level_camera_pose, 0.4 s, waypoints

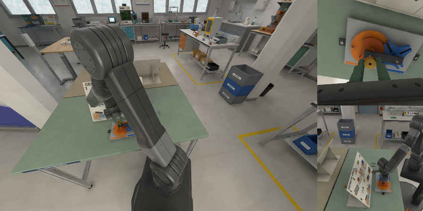R -269 581 435, 5 99 -10, 87 0 49, 26. Base. Camera 675, 0 70 71, 100 0 0
R433645359505599490587500549026 B500500500

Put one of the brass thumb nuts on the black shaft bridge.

R433649359505599490587500549000
